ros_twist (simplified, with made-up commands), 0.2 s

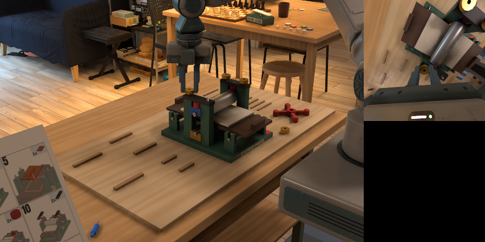R 535 76 176, 0 0 -100, -82 -57 0, 23. Base. Camera -227 935 615, 61 -67 -42, -74 -67 -2

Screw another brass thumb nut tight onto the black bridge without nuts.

twist: {linear: {x: 0.001, y: -0.001, z: 0.000}, angular: {x: -0.02, y: 0.04, z: -2.11}}
gripper: {position: 0.000}
cmd_vel: {linear: {x: 0.000, y: 0.000}, angular: {z: 0.00}}
